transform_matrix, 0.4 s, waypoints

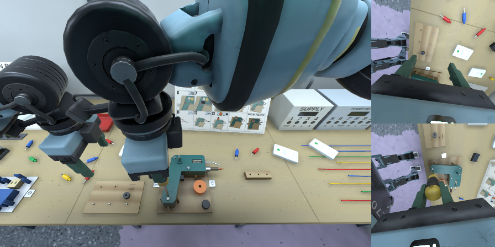R 331 51 251, 1 1 -100, 99 12 1, 31. L 397 235 179, 0 0 -100, 100 0 0, 80. Base. Head 0 45. Camera 201 0 498, 71 0 -71, 0 -100 0
right matrix: -0.122 0.992 0.009 0.331 0.992 0.122 0.005 0.051 0.004 0.009 -1.000 0.251; gripper: 0.031
left matrix: -0.004 1.000 -0.002 0.397 1.000 0.004 0.004 0.235 0.004 -0.002 -1.000 0.179; gripper: 0.080
base: 0.000 0.000 0.000
head: -0.002 0.786

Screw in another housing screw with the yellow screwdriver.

right matrix: -0.857 0.515 0.004 0.331 0.515 0.857 0.002 0.051 -0.002 0.004 -1.000 0.251; gripper: 0.000
left matrix: -0.006 1.000 0.002 0.397 1.000 0.006 0.006 0.235 0.006 0.002 -1.000 0.178
head: -0.001 0.784
